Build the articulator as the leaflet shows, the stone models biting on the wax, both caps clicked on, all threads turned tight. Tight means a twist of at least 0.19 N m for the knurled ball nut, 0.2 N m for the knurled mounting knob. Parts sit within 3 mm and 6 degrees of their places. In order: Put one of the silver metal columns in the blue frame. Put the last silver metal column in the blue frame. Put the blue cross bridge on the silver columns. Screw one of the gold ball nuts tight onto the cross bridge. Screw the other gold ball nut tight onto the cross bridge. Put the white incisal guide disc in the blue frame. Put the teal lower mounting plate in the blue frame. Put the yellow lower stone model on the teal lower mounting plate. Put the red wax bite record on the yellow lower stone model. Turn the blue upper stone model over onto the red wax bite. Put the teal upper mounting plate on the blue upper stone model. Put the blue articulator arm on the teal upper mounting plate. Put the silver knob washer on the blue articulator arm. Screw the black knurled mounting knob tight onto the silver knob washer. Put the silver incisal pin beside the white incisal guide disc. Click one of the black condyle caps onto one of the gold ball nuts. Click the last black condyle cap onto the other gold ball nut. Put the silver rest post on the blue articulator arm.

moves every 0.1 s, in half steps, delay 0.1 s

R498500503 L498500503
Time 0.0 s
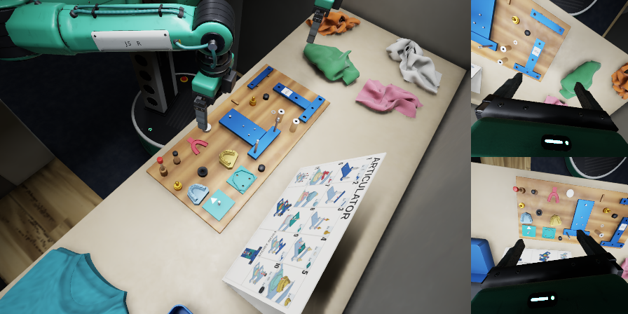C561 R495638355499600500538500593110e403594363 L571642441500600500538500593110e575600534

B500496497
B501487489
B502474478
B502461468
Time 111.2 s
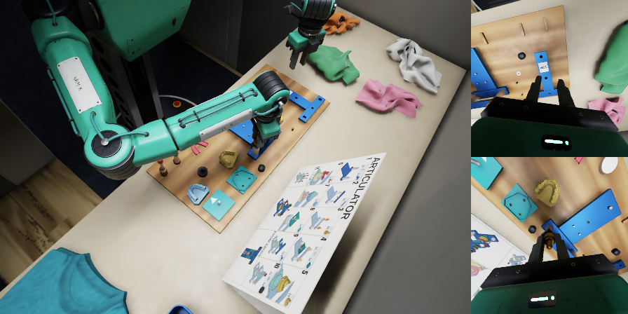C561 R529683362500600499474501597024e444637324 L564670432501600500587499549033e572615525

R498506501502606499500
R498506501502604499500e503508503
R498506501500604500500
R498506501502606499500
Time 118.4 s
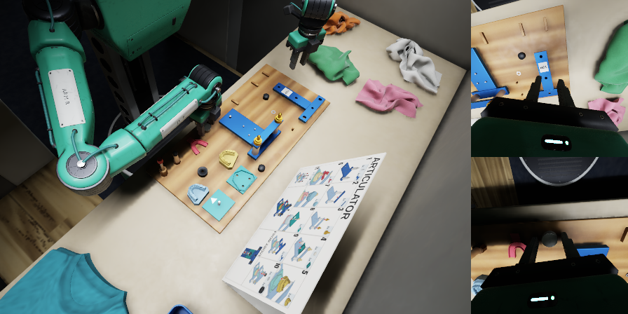C561 R489703386500600499554501584047e427649319 L564670432501600500587499549033e572615525

R498500501500500500490
R498502501500500500490
R498502501500500500490
hold
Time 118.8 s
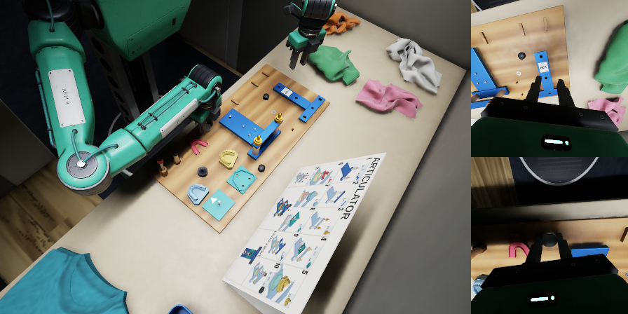C561 R489703386500600499554501584031e427649319 L564670432501600500587499549033e572615525

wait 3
R497488500
R501474502
R520462512500504500500
R543458524500510500500e558472517
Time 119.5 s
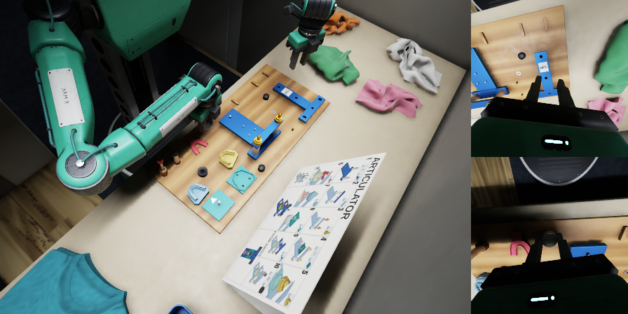C561 R489700386500600499554501584031e427648318 L564670432501600500587499549033e572615525

R561468532498514501500e573478525
R569480536500514500500
R560492531500512500500
R545500523500508497500
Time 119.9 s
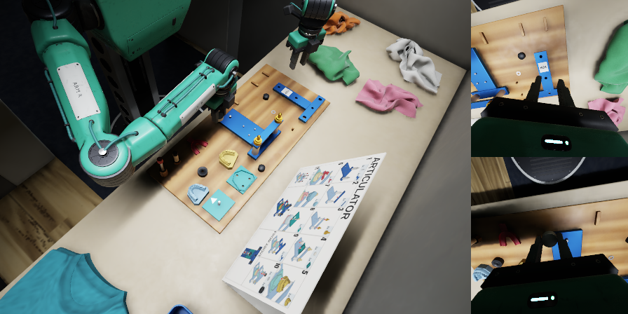C561 R501693393499600498561502579031e441644324 L565670432501600500587499549033e572615525

R527508514500504497500
R512512505
R503510500
hold
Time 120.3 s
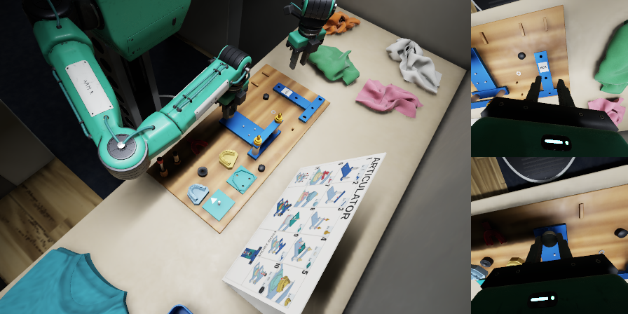C561 R508694396500600498564502577031e447645327 L564670432501600500587499549033e572615525

hold
R498500501500502500500
hold
hold
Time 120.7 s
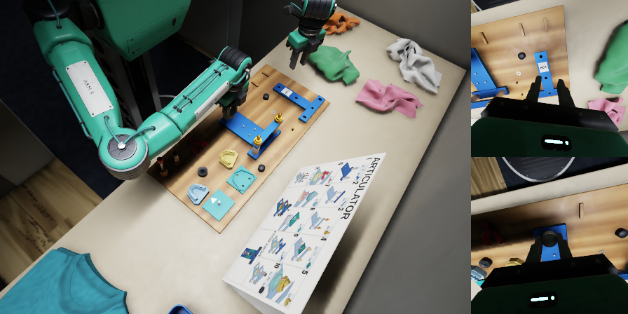C561 R509694396500600498564501577031e447645328 L564670432501600500587499549033e572615525

R497502500
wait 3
R500506500
R502512499500498500500
R500516500
